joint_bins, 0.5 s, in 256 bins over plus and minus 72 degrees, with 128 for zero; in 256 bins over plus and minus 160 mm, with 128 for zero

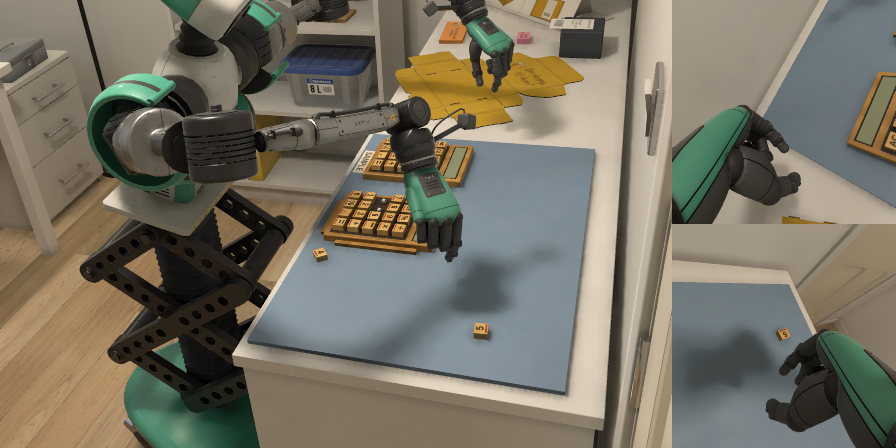R joints 127 36 -115 101 76 -89 114, 573 -171 97, -5 6 -100, 63 -77 -8, 19, tips 15 23 124, 16 70 126, 6 44 74, -10 40 66, -22 39 60. L joints 105 80 -82 93 105 -65 -23, 556 384 144, -1 0 -100, -82 57 1, 15, tips 15 -26 124, 15 -68 126, 6 -43 74, -10 -41 65, -21 -39 60. Torso joints 156. Base. Camera 803 -1206 844, -31 78 -55, 95 31 -9

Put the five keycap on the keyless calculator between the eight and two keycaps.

114 116 124 81 131 121 139 50 128 128 128 128 128 128 128 128 128 128 128 128 128 128 128 128 128 128 128 128 129 128 39 128 128 128 128 128 128 128 128 128 128 128 128 128 128 128 129 128 128 128
